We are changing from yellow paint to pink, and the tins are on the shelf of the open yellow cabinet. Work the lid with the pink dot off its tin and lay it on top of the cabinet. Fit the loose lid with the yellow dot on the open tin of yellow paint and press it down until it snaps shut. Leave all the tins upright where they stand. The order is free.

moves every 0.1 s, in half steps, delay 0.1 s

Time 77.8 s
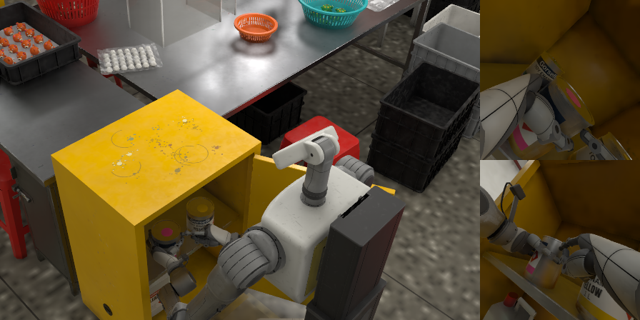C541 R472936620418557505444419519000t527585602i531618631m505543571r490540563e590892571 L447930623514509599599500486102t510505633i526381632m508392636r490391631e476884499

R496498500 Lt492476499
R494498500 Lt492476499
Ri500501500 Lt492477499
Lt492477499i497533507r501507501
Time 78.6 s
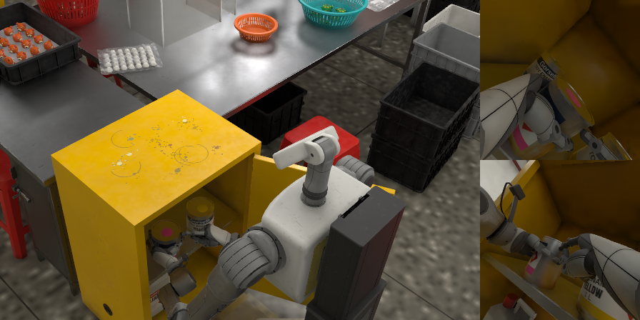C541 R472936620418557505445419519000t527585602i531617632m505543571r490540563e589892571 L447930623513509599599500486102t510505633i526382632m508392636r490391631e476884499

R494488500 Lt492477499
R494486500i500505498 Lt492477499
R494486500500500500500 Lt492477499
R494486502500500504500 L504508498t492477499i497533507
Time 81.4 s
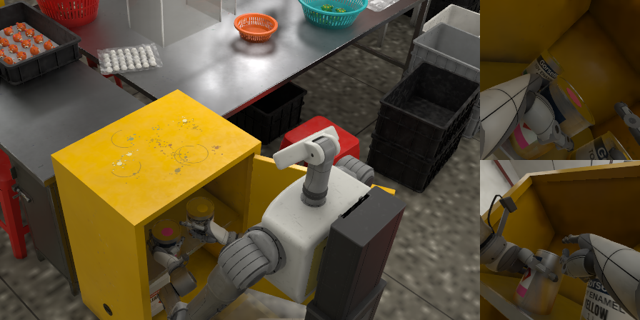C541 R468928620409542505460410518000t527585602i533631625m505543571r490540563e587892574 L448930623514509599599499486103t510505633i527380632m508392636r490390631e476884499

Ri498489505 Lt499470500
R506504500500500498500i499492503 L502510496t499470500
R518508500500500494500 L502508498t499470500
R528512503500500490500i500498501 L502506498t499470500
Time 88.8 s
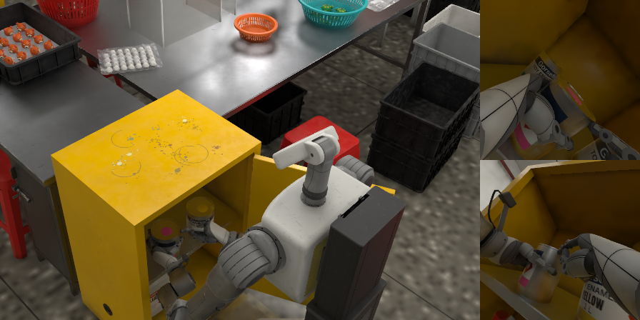C541 R469931622412547506455413518000t527585602i530606635m505543571r490540563e588892575 L447930623514508599599504486103t510504633i526379631m507391636r489390631e475883501

R490488500500500502500i503528489 Lt499471500
R488484500500500506500i503529488 Lt499471500
R488482500i503530487 Lt499471500
R488482500500500506500i503532486 Lt499471500
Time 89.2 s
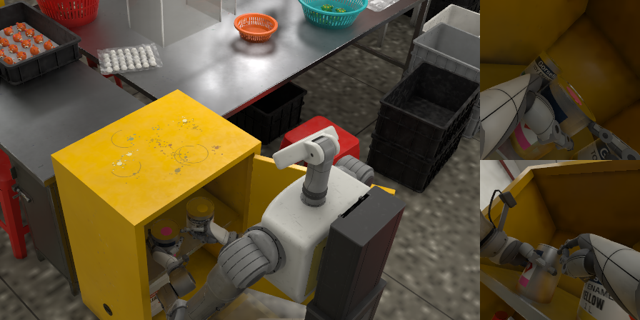C541 R469931622411546506456412518000t527585602i530606635m505543571r490540563e587892576 L447930623514508599599503486103t510504633i526379631m507391636r489390631e475883501

R490482500500500504500i503533485 Lt499471500
Ri503536484 Lt499471500
Ri503537483 Lt499471500
R490482500500500506500 Lt499471500
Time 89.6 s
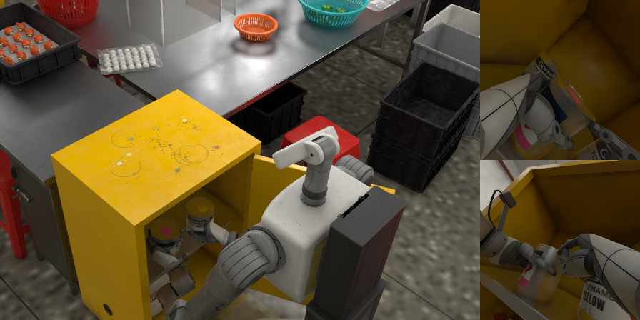C541 R469931622411545506456412518000t527585602i530607635m505543571r490540563e587892576 L447930624514508599599503486103t510504633i525379631m507391636r489390631e475883501

R486478500500500508500i503537481 Lt499471500
R486476500500500508500i503537480 Lt499471500
R486476500i503537481 Lt499471500
Ri504538480 Lt499471500
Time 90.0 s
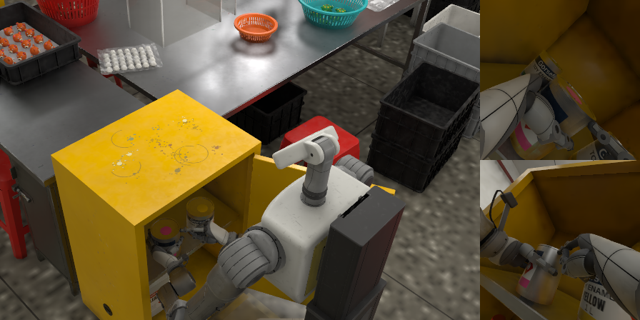C541 R469931622410544506458411518000t527585602i529606636m505543571r490540563e586892576 L447930624514508599599502486103t510504633i525379631m507391636r489390631e475883501

Ri504536481 Lt499471500
Ri504536482 Lt499471500
R488478500500500508500 Lt499471500
R486474500500500510500i504535482 Lt499471500
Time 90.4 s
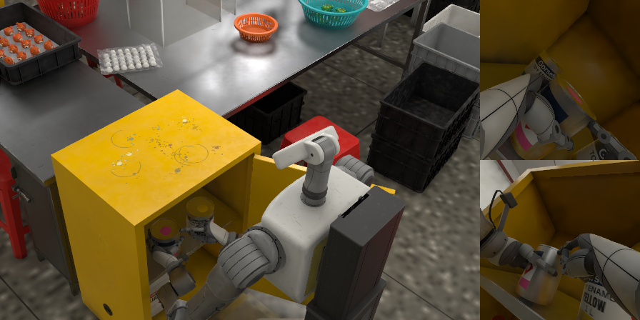C541 R468931622410543506459411518000t527585602i529606636m505543571r490540563e586892576 L447930624514508599599502486103t510505633i525379631m507391636r489391631e475883501

R486474500500500510500 Lt499471500
Ri504535483 Lt499471500
R498494500498500502500i501503498 Lt500464500i498535506m498525498
Ri499489506 Lt500464500
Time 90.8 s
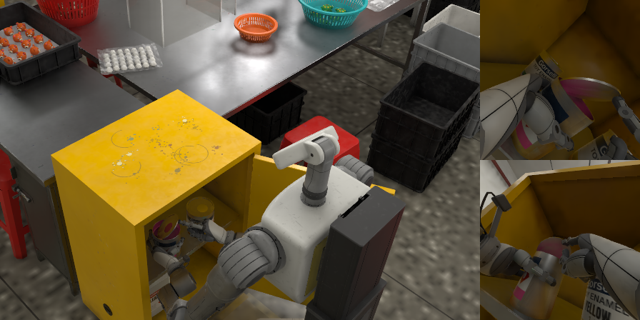C541 R466927622408539506463409518000t527585602i533635623m505543571r490540563e584891576 L448931623514508599599504486102t510505633i526381632m507391636r489390631e475883501

Ri499487507 Lt500464500
Lt500464500
Ri500497501 Lt500464500i498532506
Ri500499500 Lt500464500
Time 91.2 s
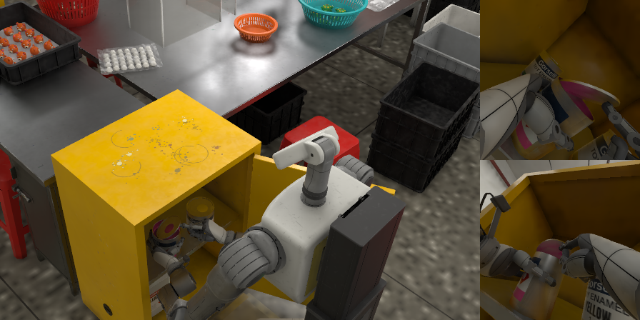C541 R466927622408539506463409518000t527585602i531617633m505543571r490540563e584891576 L448931623514508599599503486101t510505633i526383632m507391636r489390631e475883501

Ri500502499 Lt500464500
Ri500502498 Lt500464500
Lt500464500
Lt500464500
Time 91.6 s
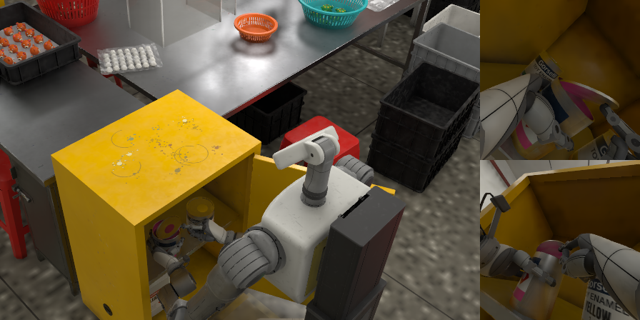C541 R466927622408539506463409518000t527585602i530615634m505543571r490540563e584891576 L448931623514508599599504485101t510505633i525383632m507391636r489390631e475883501

Lt500464500
Lt500464500
Lt500464500
Lt500464500
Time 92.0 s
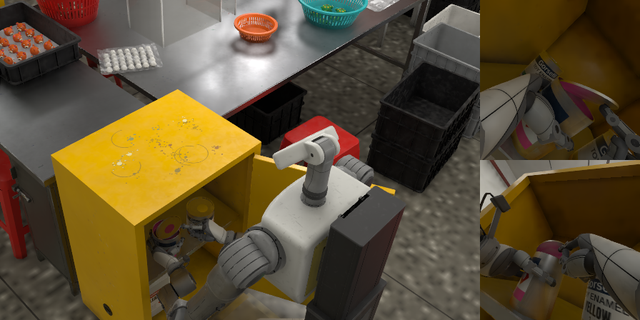C541 R466927622408539506463409518000t527585602i530614634m505543571r490540563e584891576 L448931623514508599599504485101t510505633i525383632m507391636r489390631e475883501

Lt500464500
Lt500464500
Lt500464500
Lt500464500
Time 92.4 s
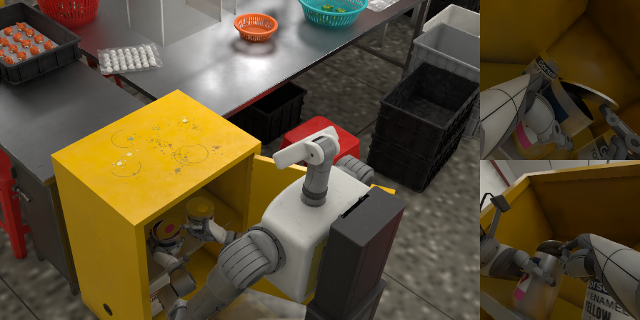C541 R466927622408539506463409518000t527585602i530614634m505543571r490540563e584891576 L448931623514508599599504485101t510505633i525383632m507391636r489390631e475883501

Lt500464500
Lt500464500
R502502500 Lt500464500
R502510500 L504508496500500504500t500464500
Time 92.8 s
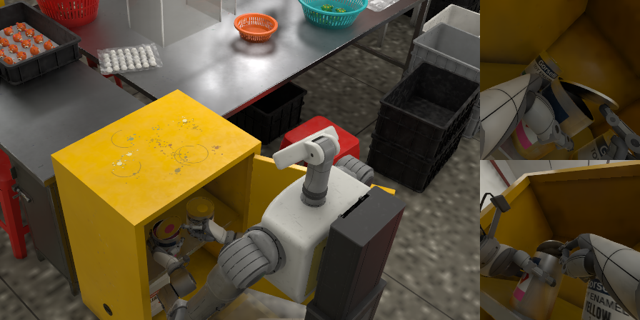C541 R467927622408539506463409518000t527585602i530614634m505543571r490540563e584891576 L448931623514508599599504485101t510505633i525383632m507391636r489390631e475883501

R502518500 L504508496500500502500t500464500
R502520498 L504506496t500464500
R506516500 L504506496500498500500t500464500
R510512500 L504504496t500464500
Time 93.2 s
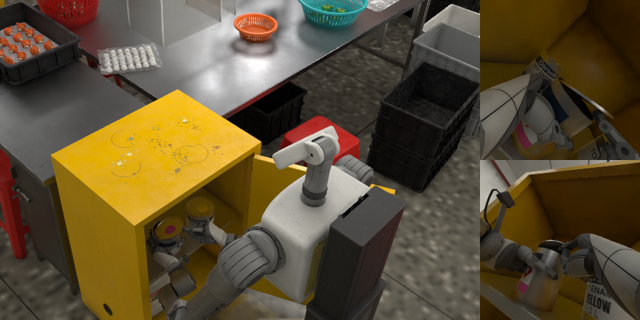C541 R467931622408539506463409518000t527585602i530614634m505543571r490540563e583891577 L448931623514508599599503486101t510505633i526383632m507391636r489390631e475883501

R514512498 L504502496498500500500t500464500
R516512498 L504502496498500498500t500464500
R514512498i501503498 Lt500464500
R510514500500500498500i501504497 L502500498500500496500t500464500
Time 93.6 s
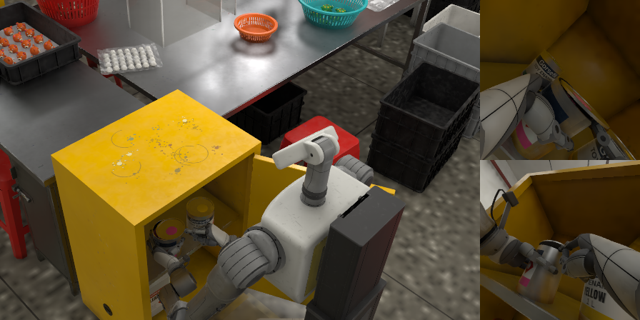C541 R470934621408539506463409518000t527585602i530615634m505543571r490540563e584891577 L448931623514509599599502486101t510505633i526383632m508391636r489390631e476884500

R508518500500500496500i501504498 Lt500466500i498526505m499521498r500505501
R506520498500500496500 Lt499484502i498516504m499507499r500497498
R510516498500500494500i500503498 Lt498506498i498498498m499492495r500488494
R522508498500500490500 Lt498517494i498490494m498486493r499483492
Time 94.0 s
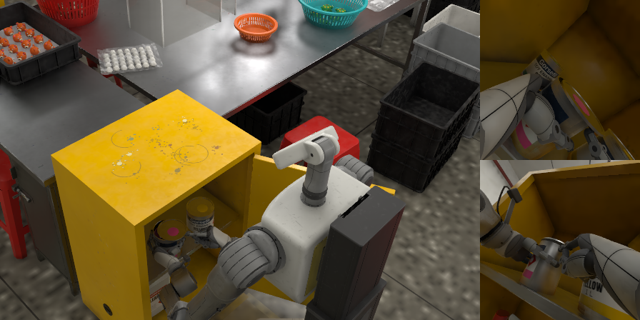C541 R472938621410542506459410518000t527585602i531615634m505543571r490540563e584891577 L448931623514508599599501486104t509509633i526383632m507388633r489383628e476884500

R540500497498500486500 L498498498t498517493i498489493m499485493
R556492495498500484500 Lt498516492m500487494r500493496
R558482489500502480500 Lt499506497i500497498m500494497
R550470483504508478500
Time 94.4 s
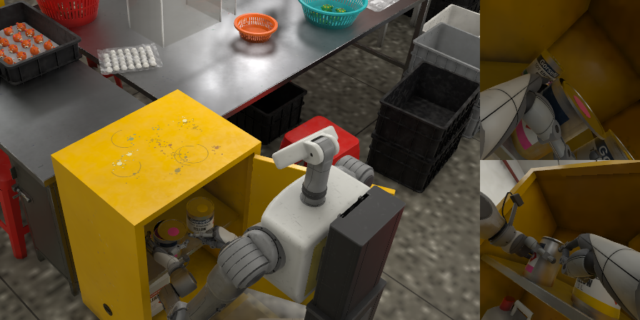C541 R481937620415552506449416519000t527585602i530614634m505543571r490540563e598892573 L448931623514508599599500486104t507523626i524373625m507373626r489373623e476884500

R534456477509512476500 L500498492t500502500
R521442468513516474500 L497496474
R513432464515520472500 L495494456
R511428462515522472500 L493492448
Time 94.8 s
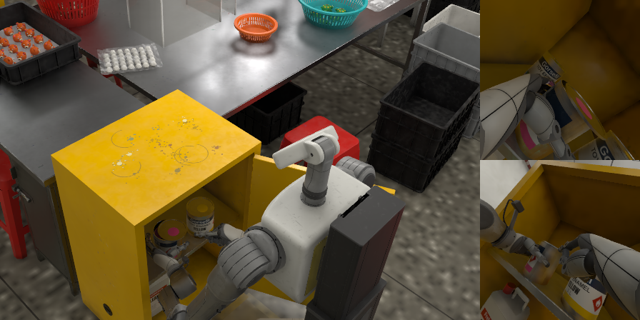C541 R487927615428567519436426519000t527585602i530614634m505543571r490540563e611890561 L447930618514509599599500486104t507525626i524373625m506373626r489373622e475884494

R509428462517522472500 L495492446
R509432464517522472500 L497490446500500500500
R509438468515520474500 L505488444
R507450474510516480500 L519486440498502502500
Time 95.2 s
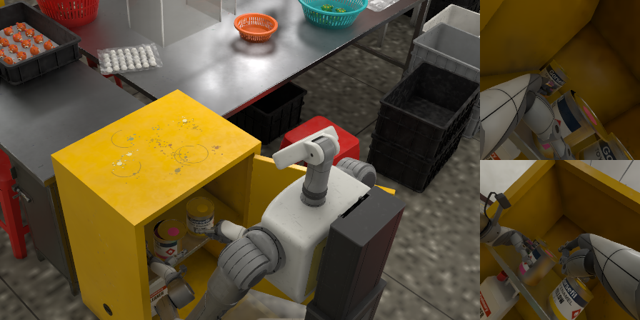C541 R490913608447576537425437522000t527585602i530614634m505543571r490540563e614888550 L447929607514509599599500486104t507525626i524373625m506373626r489373622e475884482

R506466482508512486500 L535480437496506506500e520500422
R504484492 L551474431496508508500
R502494496 L562470425496508508500
L568470423494510508500
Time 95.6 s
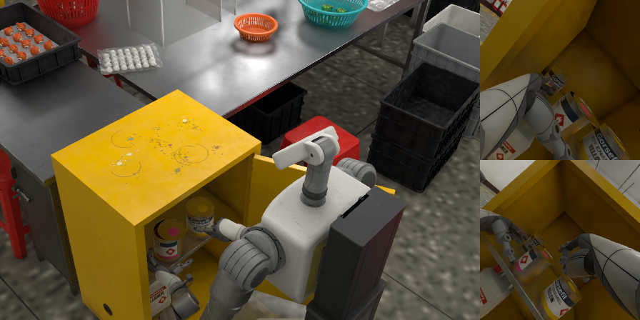C541 R491909606454578542423441524000t527585602i530614634m505543571r490540563e613887546 L458923590518515597598504481104t507525626i524373625m506373626r489373622e481884463

L566468423494510508500
L564468421496510508500
L558468419496510508500
L550466415494510510500
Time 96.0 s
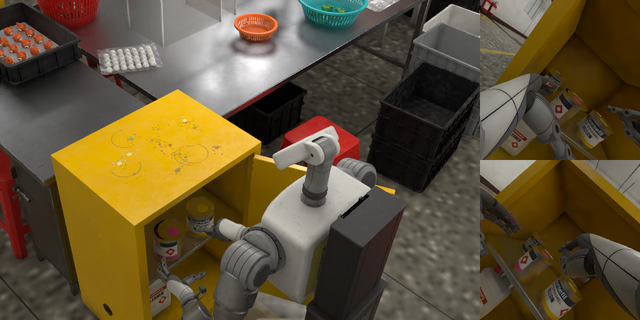C541 R491909606454578542423441524000t527585602i530614634m505543571r490540563e613887546 L469918576523520595596508475104t507525626i524373625m506373626r489373622e487879444

L536464409494512512500
L526464407494512514500
L518468414494512514500
L511474432494510510500
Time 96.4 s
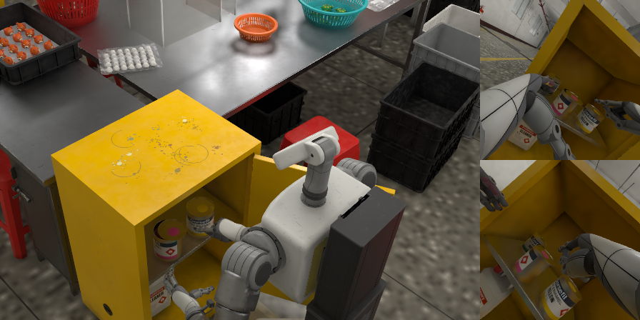C541 R491909606454578542423441524000t527585602i530614634m505543571r490540563e613887546 L476911555528529591593516466104t507525626i525373625m506373626r489373622e486866426

L507484456496508506500
L504492480
hold
hold
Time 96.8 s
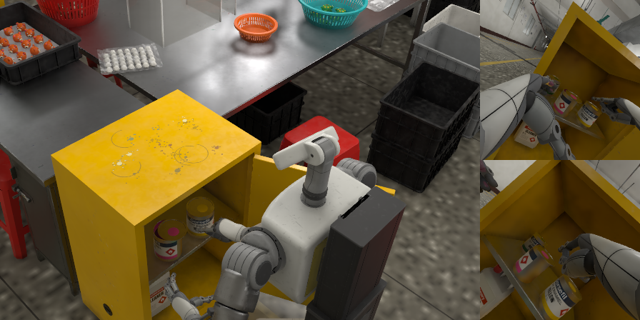C541 R491909606454578542423441524000t527585602i530614634m505543571r490540563e613887546 L476909551530531590592517464104t507525626i524373625m506373626r489373622e483861422

L500500500
Rt500499501i501505497
Rt496487515i499505497m500502509r500500504
Rt488446534i498519487m500516534r499504527
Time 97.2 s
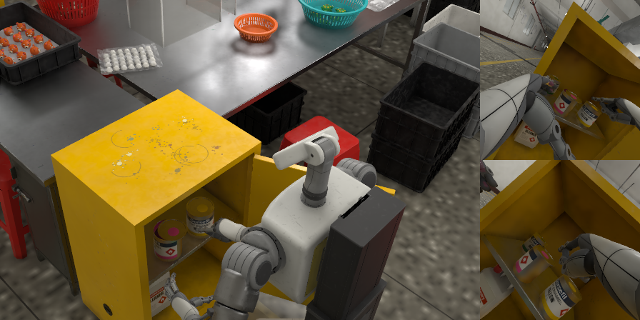C541 R491909606454578542423441524000t527583605i530615634m505543572r490540564e613887546 L476909551530531590592517464104t507525626i524373625m506373626r489373622e483861422

Rt482406527i496523482m500552550r497534553
Rt483396503i495522481m501588534r496583549
Rt489426485i497513487m501580511r500594521
Rt495460481
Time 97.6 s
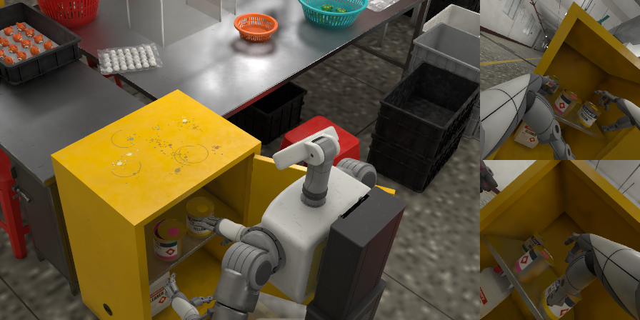C541 R491909606454578542423441524104t507472624i525641613m506630618r487624619e613887546 L476909551530531590592517464104t507525626i524373625m506373626r489373622e483861422

Rt499484488m501521492r503528489
Rt499493493r501512492
hold
Rm500502499
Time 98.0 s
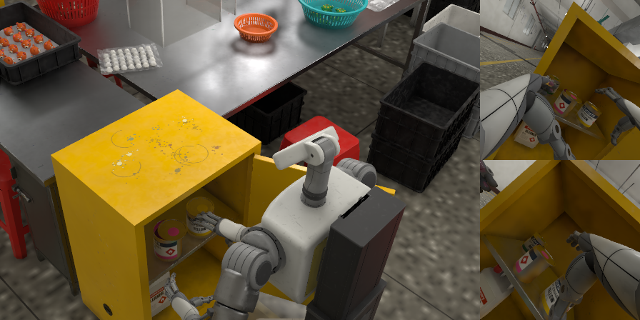C541 R491909606454578542423441524104t506461615i525642612m507642613r489642609e613887546 L476909551530531590592517464104t507525626i524373625m506373626r489373622e483861422

R494498504496498498500t500502501i500497503m500497503r500497504
R476500509490494494500t500505503i500495505m500495505r500495505
R454500517484490488500t501505504i500495505r500495505e477526630
R436502523478486482500t500501501r500496504e458520681
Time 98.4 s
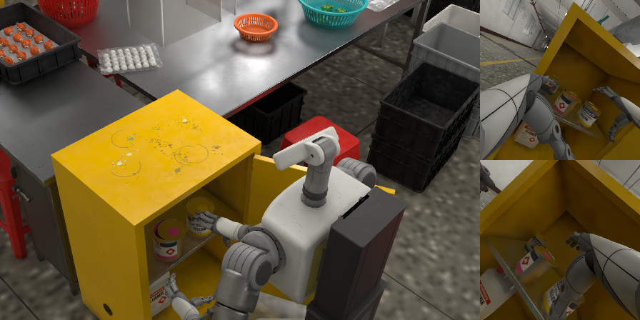C541 R486909608456582536419446525104t506465618i525638616m507638617r489639613e611890560 L476909551530531590592517464104t507525626i524373625m506373626r489373622e483861422

R427502526474482477500t500504503i500497502m500499501e436506701
R425502530473482475500t500500499i500499501r500499501e418490676
R423500528473480475500t500501500r500499500
R423500528473482475500t499505503i500496502m500497501r500499500
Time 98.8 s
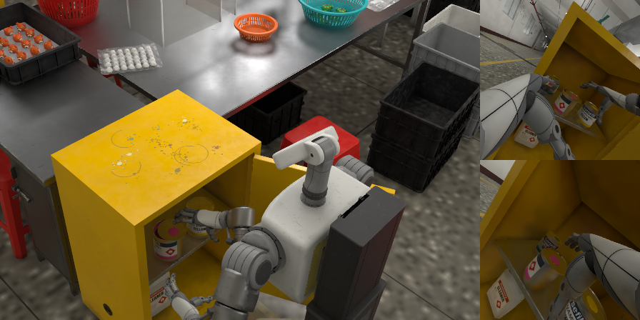C541 R468911613470595512408468521104t506467619i525636618m507637618r489636615e595889596 L476909551530531590592517464104t507525626i524373625m506373626r489373622e483861422

R427502524477484476500t500501500i500499501m500498502
R438504521483488476500t500499500
R448506517488492478500
R454508515492496480500
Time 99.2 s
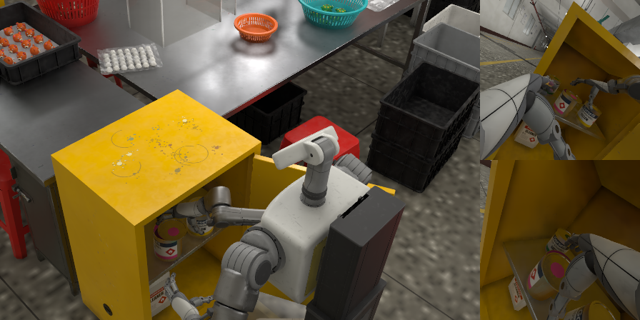C541 R457913617485599500402485517104t506467619i525635619m507635620r489636615e575882612 L476909551530531590592517464104t507525626i524373625m506373626r489373622e483861422

R458508515494496480500e431462539
R464508513496498482500e437462535
R474506511498498486500
R488502504
